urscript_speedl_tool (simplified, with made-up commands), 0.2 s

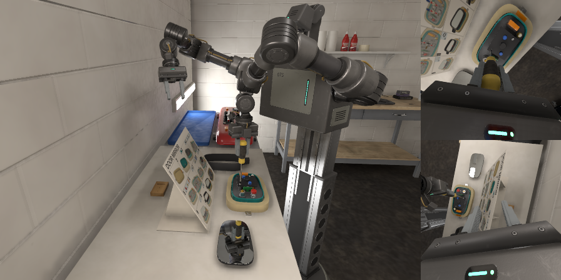R -139 186 995, 17 85 -50, -95 0 -32, 46. L 132 407 941, 0 100 -1, 96 1 27, 29. Base. Camera 625, 0 35 94, 100 0 0

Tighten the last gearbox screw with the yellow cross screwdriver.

right: speedl(in_tool([0.000, 0.000, 0.000, 0.00, 0.00, 0.00]), a=5)
right: rq_move(148)
left: speedl(in_tool([0.000, -0.003, 0.000, 0.03, 0.00, 2.14]), a=5)
left: rq_move(255)
set_base([0.000, 0.000, 0.00])
